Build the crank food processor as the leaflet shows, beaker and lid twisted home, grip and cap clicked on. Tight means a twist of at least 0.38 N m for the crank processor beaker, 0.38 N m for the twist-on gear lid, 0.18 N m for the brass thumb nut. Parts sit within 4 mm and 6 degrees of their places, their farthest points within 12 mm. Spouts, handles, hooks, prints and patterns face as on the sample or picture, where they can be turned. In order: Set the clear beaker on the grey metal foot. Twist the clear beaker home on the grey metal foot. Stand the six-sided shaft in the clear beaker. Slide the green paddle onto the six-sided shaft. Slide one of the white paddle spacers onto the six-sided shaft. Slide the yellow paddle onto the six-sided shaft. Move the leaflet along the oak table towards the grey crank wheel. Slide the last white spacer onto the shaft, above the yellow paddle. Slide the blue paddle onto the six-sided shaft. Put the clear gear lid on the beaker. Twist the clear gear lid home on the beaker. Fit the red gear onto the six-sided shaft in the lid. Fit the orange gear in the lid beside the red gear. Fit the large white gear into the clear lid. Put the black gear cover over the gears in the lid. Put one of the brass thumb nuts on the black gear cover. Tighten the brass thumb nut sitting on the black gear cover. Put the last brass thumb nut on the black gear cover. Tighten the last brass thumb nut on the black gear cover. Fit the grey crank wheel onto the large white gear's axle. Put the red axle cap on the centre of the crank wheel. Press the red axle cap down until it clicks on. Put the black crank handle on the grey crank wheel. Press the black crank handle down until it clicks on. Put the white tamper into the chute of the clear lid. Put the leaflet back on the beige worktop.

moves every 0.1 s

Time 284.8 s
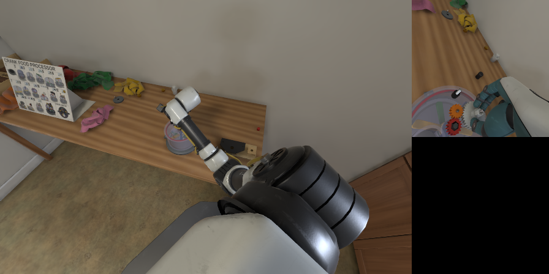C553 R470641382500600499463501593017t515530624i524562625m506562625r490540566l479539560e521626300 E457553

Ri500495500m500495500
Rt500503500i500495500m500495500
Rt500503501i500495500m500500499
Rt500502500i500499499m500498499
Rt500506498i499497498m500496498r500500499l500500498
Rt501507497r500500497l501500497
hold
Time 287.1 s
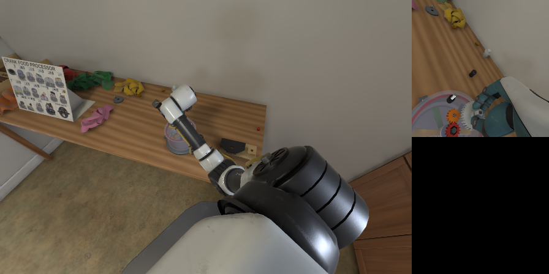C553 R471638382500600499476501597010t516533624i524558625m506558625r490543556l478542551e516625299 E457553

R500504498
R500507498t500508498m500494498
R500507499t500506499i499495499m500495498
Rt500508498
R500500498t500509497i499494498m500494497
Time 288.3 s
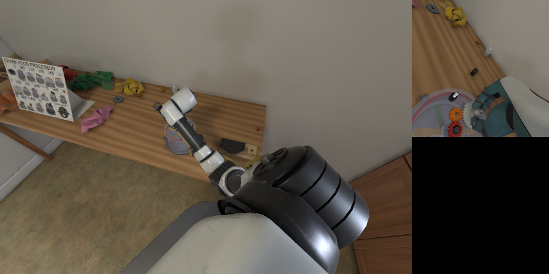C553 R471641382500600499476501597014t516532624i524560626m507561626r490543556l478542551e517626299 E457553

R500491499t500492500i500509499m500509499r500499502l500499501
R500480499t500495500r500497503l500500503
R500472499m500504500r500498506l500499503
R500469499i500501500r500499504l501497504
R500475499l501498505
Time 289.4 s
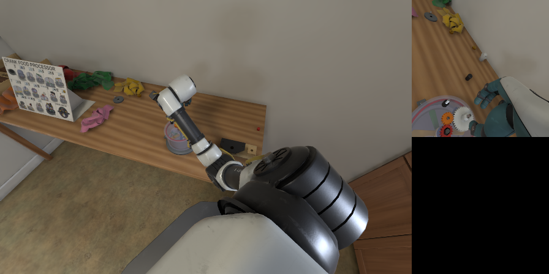C553 R471629382500600499476501597034t515522624i524571625m507572625r490540565l478539560e514623303 E457553

R512502502500488500500t500471500i500529500m500529500
R518503502500483500500t500475500i499523500m500524500
R519504502501481500500i499513500
R520505502500480500500
R519505502500480500500i500501500
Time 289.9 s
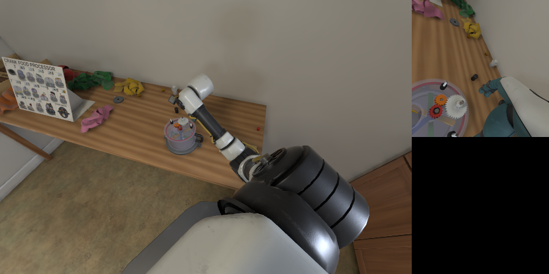C553 R480632384501600499447501585090t515494624i523599626m507599625r490540566l478539560e534621308 E457553

R519504502500480501500
R519505501500480501500
R519505501500480500500
R519505501500481500500
R518505500500481500500
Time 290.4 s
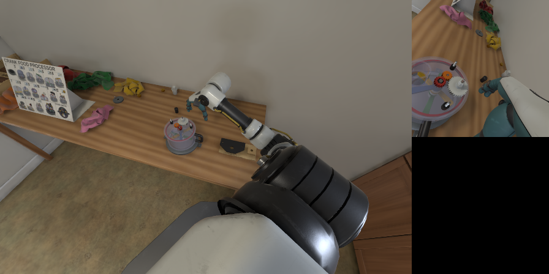C553 R490635385501600500421501561091t515494624i523599626m507599625r490540566l478539560e559610314 E457553

R517505499500480501500
R517505498500480501500
R517504497500481500500
R517504496499480500500
R517505496499480500500
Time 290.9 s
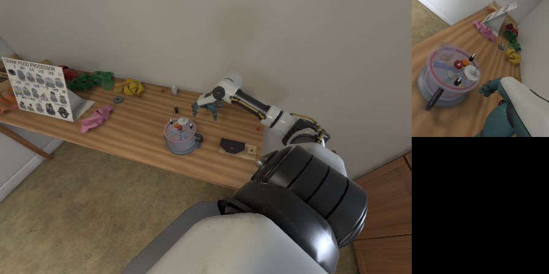C553 R499638384500600500404500529091t515494624i523599626m507599625r490540566l478539560e573595318 E457553

R516505496500480500500
R516505495500480500500
R516505494500480500500
R516505493500480500500
R515505492500480500500
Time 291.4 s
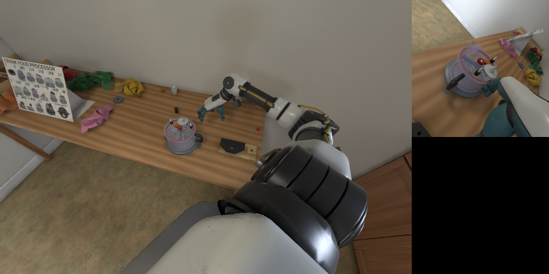C553 R507642382500600500400500494091t515494624i523599626m507599625r490540566l478539560e576589320 E457553

R515505492500480500500
R515505491500480500500
R514505490500480500500
R514505490500480499500
R514505489500480499500
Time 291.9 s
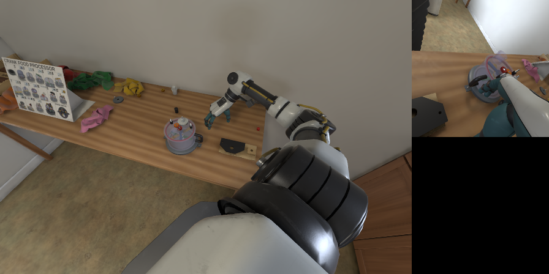C553 R515645378500600500409500459091t515494624i523599626m507599625r490540566l478539560e574589321 E457553

R514505489499480500500
R514505488499480500500
R513505487500481500500
R514505485500480499500
R514505485500480499500
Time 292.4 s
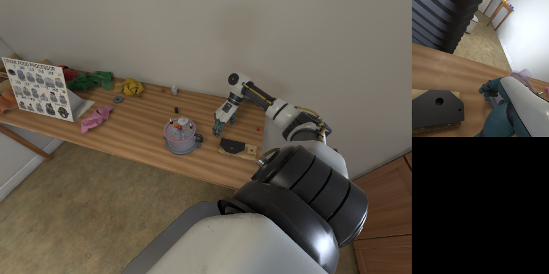C553 R523649372500600500429500430091t515494624i523599626m507599625r490540566l478539560e573591321 E457553

R513505484500480500500
R513505484500480500500
R513505483500480499500
R512505483500480499500
R512505483500481500500
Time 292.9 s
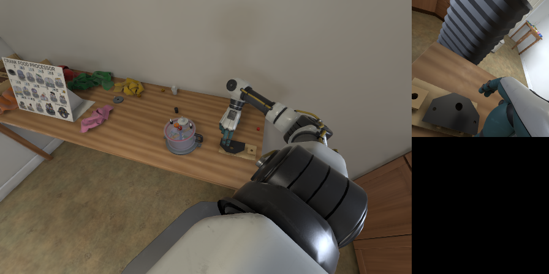C553 R529652364500600500458500409091t515494624i523599626m507599625r490540566l478539560e574593319 E457553

R511504485500483500500
R509503488500486499500
R504501493500492499500
hold
hold
hold
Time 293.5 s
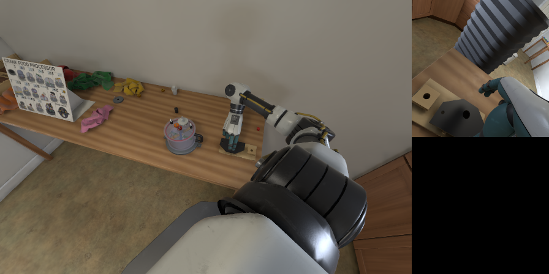C553 R533654360500600500473500404091t515494624i523599626m507599625r490540566l478539560e575594318 E457553

hold
hold
R499499500
hold
hold
hold
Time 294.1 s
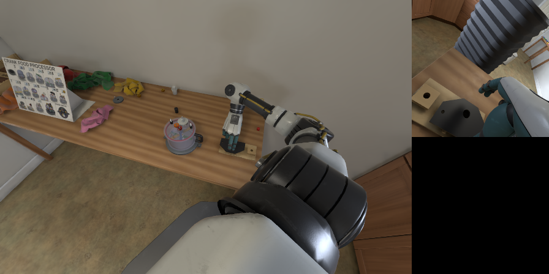C553 R532654360501600500473500404091t515494624i523599626m507599625r490540566l478539560e575594318 E457553

R499507499
R500517499499499501500
R500523498
R500524499
R499521499
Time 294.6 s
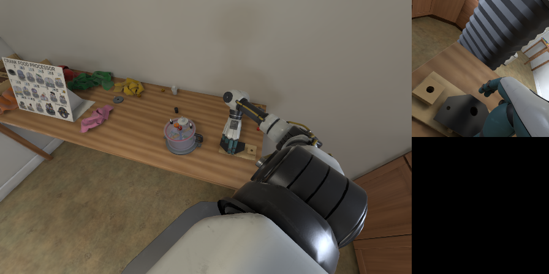C553 R533664360499600499474499404091t515494624i523599626m507599625r490540566l478539560e570601316 E457553

R499517499
R499509499
hold
hold
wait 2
Rt500506500i500496500m500494500
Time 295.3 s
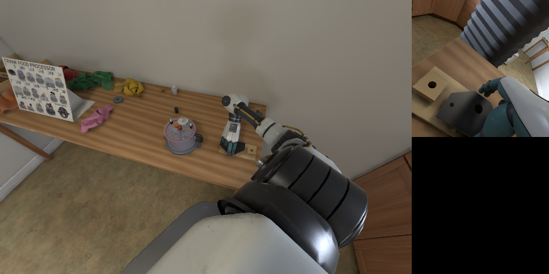C553 R532668360500600499474499404090t515494624i523599626m507599625r490540566l478539560e567605315 E457553

hold
Rt499506500i500496500m500494500
Rt499506500i500496500m500495500
Rt500506500i500496500m500495500
Rt500501500i500496500m500499500
Rt500502500i500501500
Rt500511501i500498500m500496500r500500499l501500499
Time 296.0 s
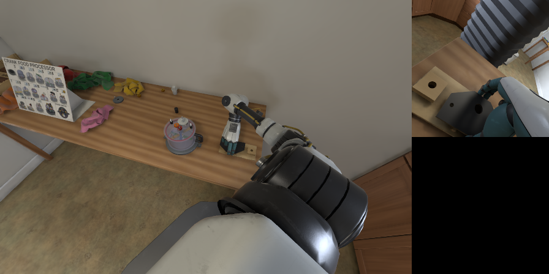C553 R532668360500600499474499404076t515501624i523592626m507592625r490540566l478539560e567605315 E457553

Rt501519500i500494500m500492499r500500497l501500497
Rt501523499i500490500m499489499
Rm499488499r500500497l501500497
Ri499489501m500487499r500500497l501500497
hold
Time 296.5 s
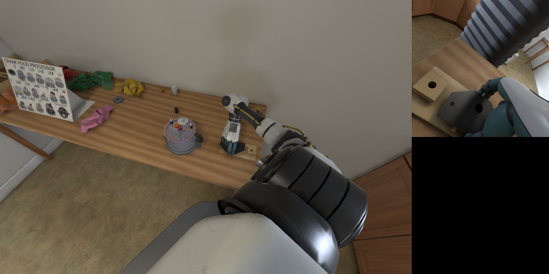C553 R532668360500600499474499404073t515504624i524592625m506592625r490540562l479539556e567605315 E457553

Rr500500497l500500498
Rt500522499l500500498
Rr500501497l500501498
R498492500500501500500
R496480503500503500500
R494475505500508500500r499501498l500501499
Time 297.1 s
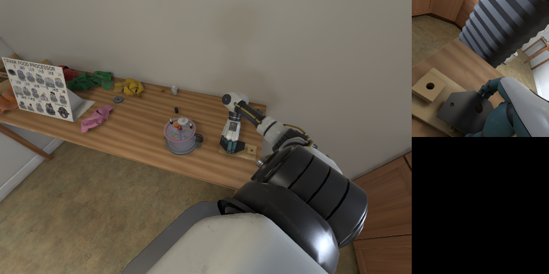C553 R532664361500600499472499404073t515504624i523592626m507591625r490541558l479540552e568603316 E457553

R493479507500514500500
R491485509500518500500
R490488510500519500500r500502499l500501499
R489489511500519500500
R488489511500519500500
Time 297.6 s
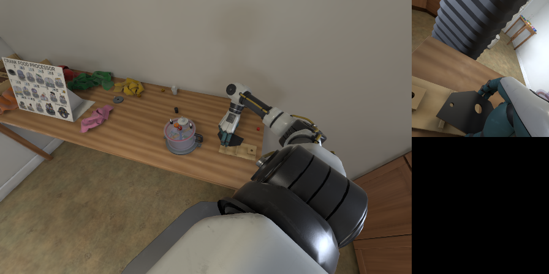C553 R527657366500600499445499416073t515504624i523592626m507591625r490543556l478542551e571596319 E457553

R488489511501519500500
R488489511501519500500
R489489510500519500500
R488488510500519500500
R488489509500519500500
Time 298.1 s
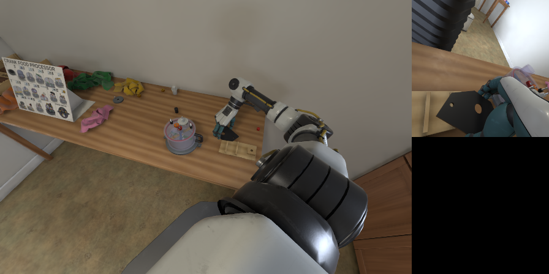C553 R522652372500600499420500439073t515504624i523592626m507591625r490543556l478542551e574592320 E457553

R488488509500519500500
R488488508500519501500
R488488508501519500500
R487489507501520500500
R487488507501520500500
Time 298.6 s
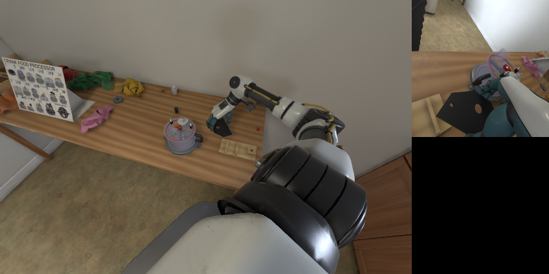C553 R515647377500600500405500470073t515504624i523592626m507591625r490543556l478542551e578586320 E457553

R487488506500519500500
R487488506500519500500
R487488506500519500500
R487488505500519500500
R486488505501519500500
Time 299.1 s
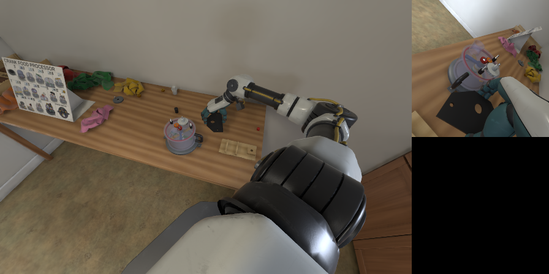C553 R509641380500600499400500504073t515504624i523592626m507591625r490543556l478542551e582580320 E457553

R485489504501519500500
R485490504500519500500
R485490503500519501500
R485490503500520501500
R486491502500519500500
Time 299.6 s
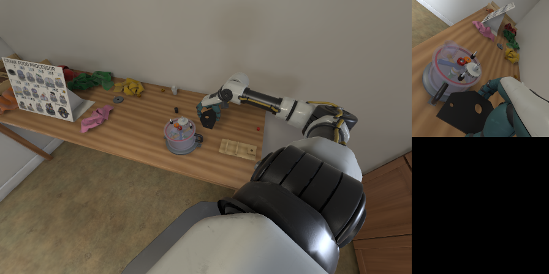C553 R502637383499600500407500537073t515504624i523592626m507591625r490543556l478542551e582583319 E457553

R486491502500519500500
R485491501500519500500
R485492501500520500500
R484492501500520500500
R484493500501519499500
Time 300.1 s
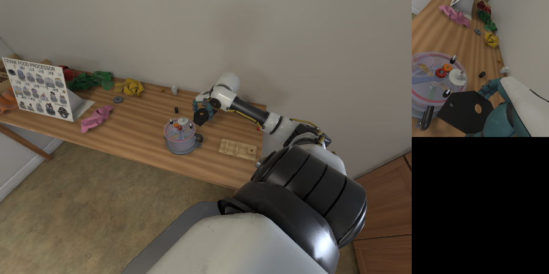C553 R495633384499600499426500567073t515504624i523592626m507591625r490543556l478542551e572600315 E457553

R485493500501519499500
R485494499500519500500
R485494499500519500500
R484495498500519499500
R484496498500519499500
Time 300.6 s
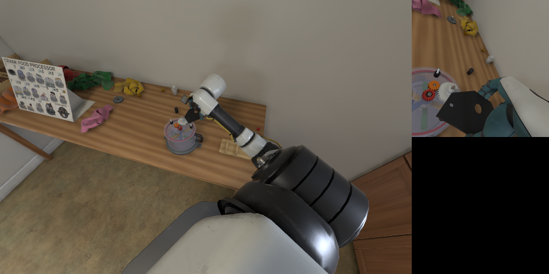C553 R488631384499600500450500586073t515504624i523592626m507591625r490543556l478542551e550617310 E457553

R483497497500519499500
R484497497501519499500
R484497496501519500500
R484498496500519500500t502522499m499488499
R484499495500519500500
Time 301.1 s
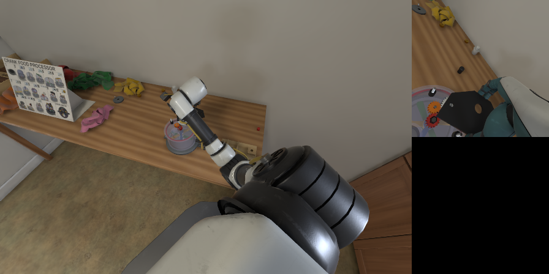C553 R480630382499600500485500599073t515504624i523592626m507591625r490543556l478542551e524624303 E457553

R484499495500519499500
R484499495500519499500
R484498495500519499500
R485500495501517500500
R489504496501513500500
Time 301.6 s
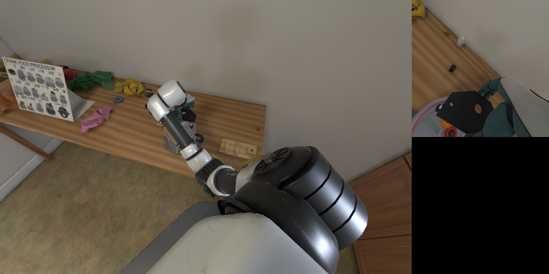C553 R472630380500600500518500598073t516504624i523592626m506591625r490543556l478542551e505623298 E457553

R494505497500508500500
R497502498500504500500
Rt500522499
hold
hold
hold
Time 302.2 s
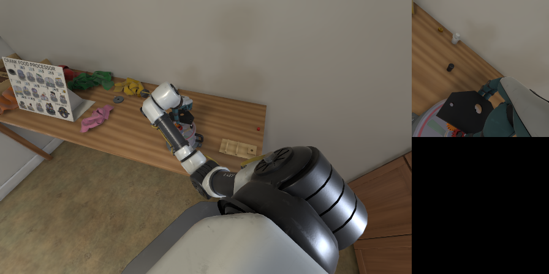C553 R470632380500600500526500597073t515504624i523592626m506591625r490543556l478542551e502623297 E457553

hold
R500498498
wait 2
R501499498
R501501498
R500503499
R500503499t499522498m500488499
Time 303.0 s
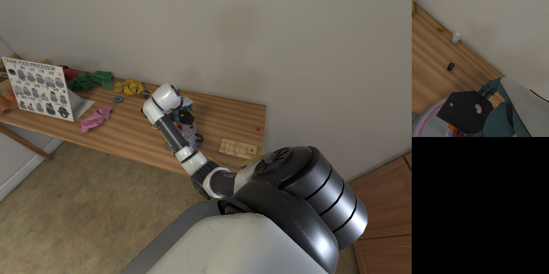C553 R470634380500600500526500597073t515504624i523592626m506591625r490543556l478542551e502623297 E457553

R500503498
R500503498
R500504498
R500504498
R500503499
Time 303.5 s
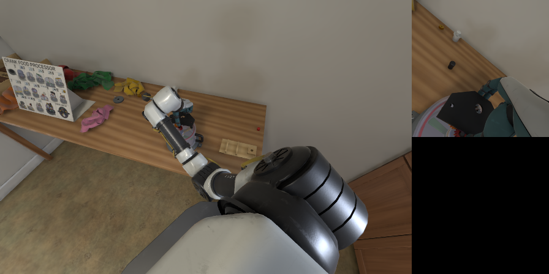C553 R470636380500600500526500597073t514504624i523591626m506591625r490543556l478542551e503624296 E457553

R500503499
R500503499
R500504498t502522499
R500506498
R500507498500500500500
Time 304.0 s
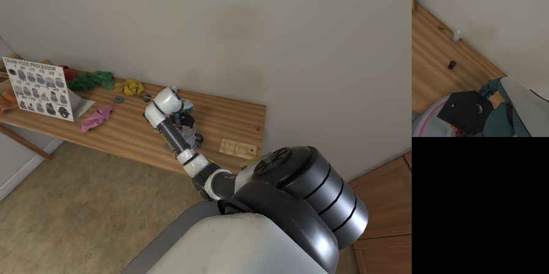C553 R470638380499600501526499597073t514504624i523591626m506591625r490543556l478542551e503624296 E457553

R500498499
hold
hold
hold
hold
hold
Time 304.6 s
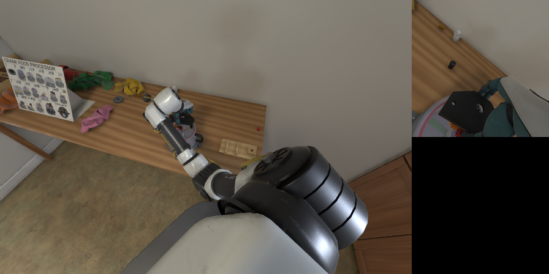C553 R470637380499600501526499597070t514506624i523591626m506591625r490543556l478542551e504624295 E457553

R500499498
R500500498
R500502498
R499502499
R499502499
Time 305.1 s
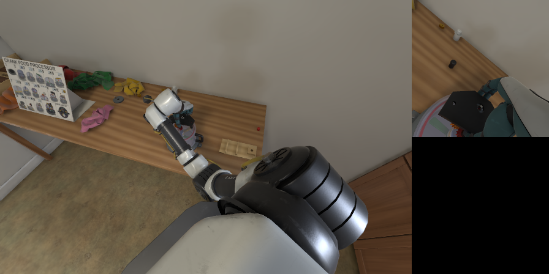C553 R470639380499600501526500597070t514506624i523591626m506591625r490543556l478542551e504624295 E457553

R500502498
R500503498
R500503498
R500502498
R500502498
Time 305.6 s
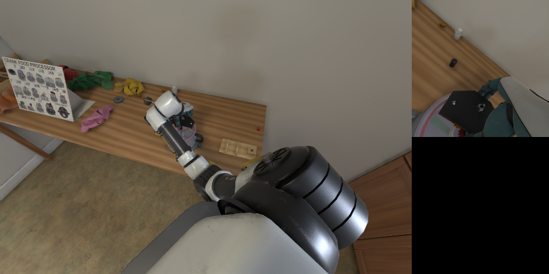C553 R470641380499600501526499597070t515506624i523591626m506591625r490543556l478542551e504625294 E457553

R500501499
R500500499
R500499499501500501500
R500498498
hold
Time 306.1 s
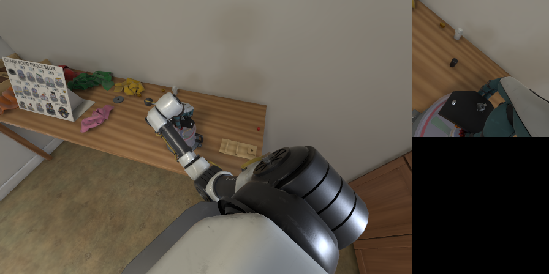C553 R470642380499600501526499597070t515506624i523591626m506591625r490543556l478542551e505625293 E457553

Rt500515500i500492500m500491500
Rt500505500i500497500m500497500
R500497499t500499500i500501500m500501500
R500496499t500497500i500503500m500503500
R500495499t500496500i500505500m500505500
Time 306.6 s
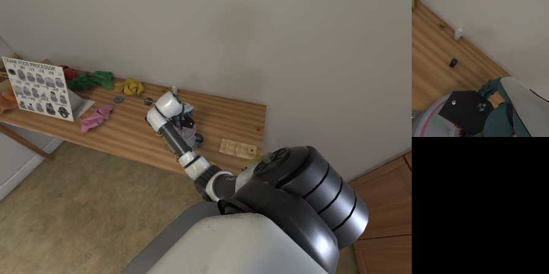C553 R470641380499600501526499597076t515503624i523594626m506594625r490543556l478542551e505625294 E457553

R499491498t500491500i500508500m500506500r500498504l500498504
R499485498499500499500t500493500i500504500m500502500r500499503l500499503
R500478498t500497500i500498500r500498507l501498506
R500473499r500500504
R500474499r500500504l500500503
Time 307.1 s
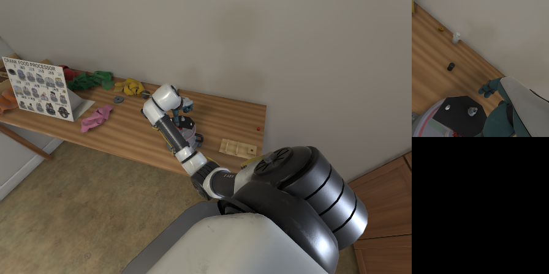C553 R470632380499600500526500597085t515496624i523596626m506597625r490541563l479539557e502623296 E457553

R500478499r500500502l500500502
R500487498r500500502
hold
R500498498r500499501l501500501
R500498499r500499501
hold
B501500500
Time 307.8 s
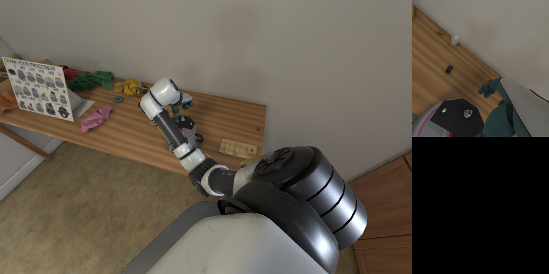C553 R470628380499600500526500597085t515497624i523596626m506597625r490540566l479539559e501621298 E457553

B503502499
B507504498
B512507497
B516509496
B519511495
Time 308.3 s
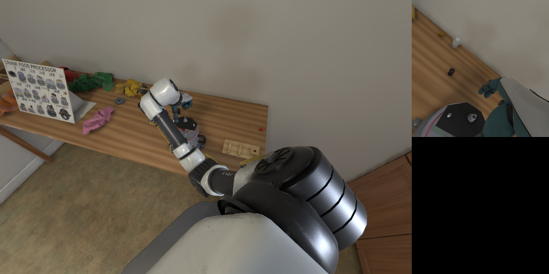C553 R470628380499600500526500597085t515497624i523596626m506597625r490540566l479539559e501621298 E457553

B522513495
B526515494
B529517493
B532519491
B535520491
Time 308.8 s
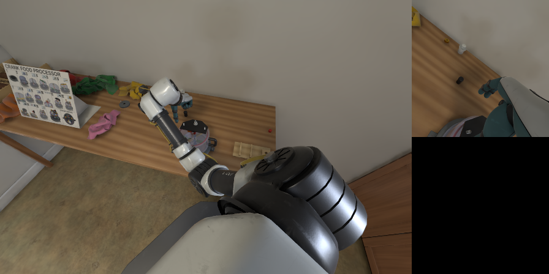C553 R470628380499600500526500597085t515497624i523596626m506597625r490540566l479539559e502621298 E457553

B538522491
B540523490
B542524489
B545525488
B547527488
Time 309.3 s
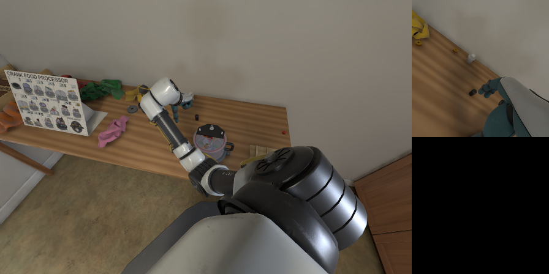C553 R470628380499600500526500597085t515497624i523596626m506597625r490540566l479539559e500621298 E457553

B548528488
B549528488
B550528488
B552529487
B552530487
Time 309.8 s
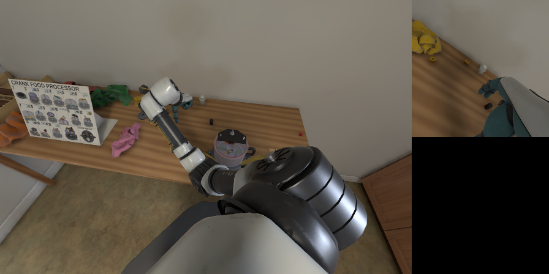C553 R470628380499600500526500597085t515497624i523596626m506597625r490540566l479539559e503621298 E457553

B552530487
B551529487
B551529487
B550529487
B549528488
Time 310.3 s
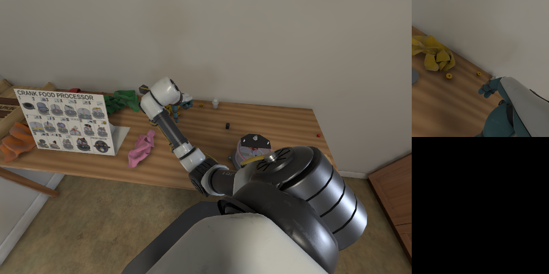C553 R470628380499600500526500597085t515497624i523596626m506597625r490540566l479539559e501621298 E457553

B548527488
B546526488
B544525488
B542524489
B539523490
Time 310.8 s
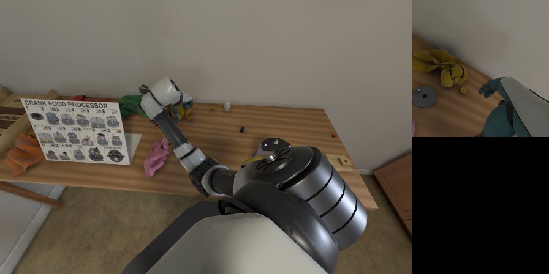C553 R470628380499600500526500597085t515497624i523596626m506597625r490540566l479539559e503621298 E457553

B537521491
B534520492
B531518492
B528516493
B524513494
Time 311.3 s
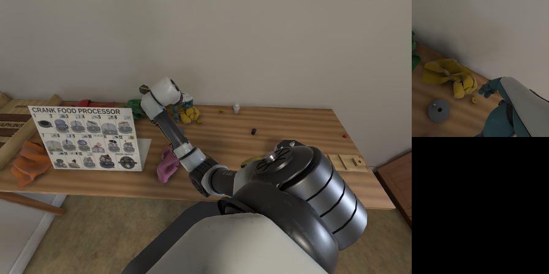C553 R471628380500600500526500597085t515497624i523596626m506597625r490540566l479539559e502622298 E457553

B520512495
B517510496
B513508497
B509505497
B505503498
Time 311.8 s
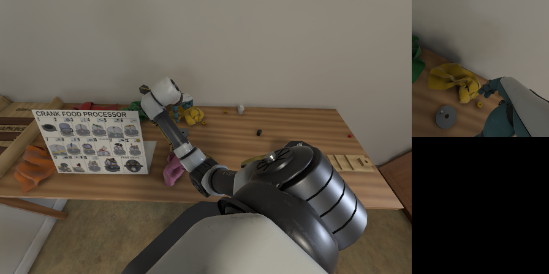C553 R471628380500600500526500597085t515497624i523596626m506597625r490540566l479539559e502622298 E457553

hold
hold
hold
hold
hold
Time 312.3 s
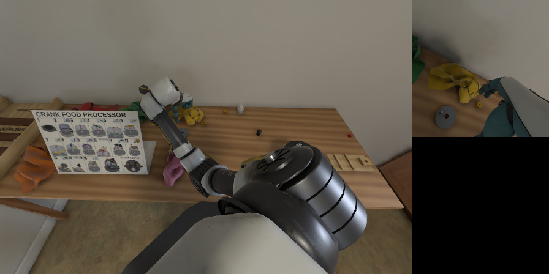C553 R470628380499600500526500597085t515497624i523596626m506597625r490540566l479539559e500622298 E457553

R506506505500505500500t500510501i500493500m500492500
R515514511500510500500t500514501i500489500m500488500
R522521517500514500500t500513500i500489500m500488500
R524524519500516500500t500510500i500490500m500488500
R525525520500517500500t500509500i500489500m500488500
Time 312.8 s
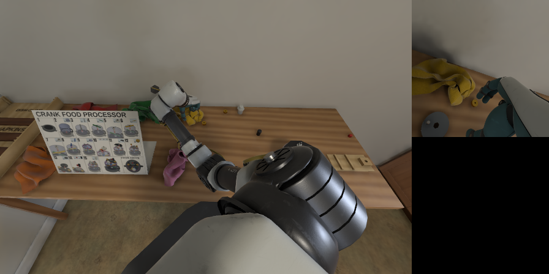C553 R479638388499600500546500589054t515512625i523581626m506581625r490540566l479539559e506621302 E457553

R525525520500518499500t500510500i500489500m500490500
R524524519500518499500i500495500m500495500
R524525519501517500500t500503500i500497500m500498500
R525524520501517500500i500497500m500498500
R524524519500516500500t501507499i500494499m500495499r500500499l500500499
